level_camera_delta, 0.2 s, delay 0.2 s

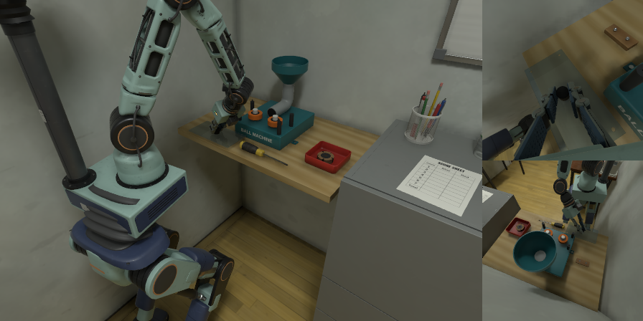R -108 578 1065, -35 76 55, 85 1 53, 22. Base. Camera 1425, -1 57 82, 100 2 0

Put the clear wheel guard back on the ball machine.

R505424500500500500479
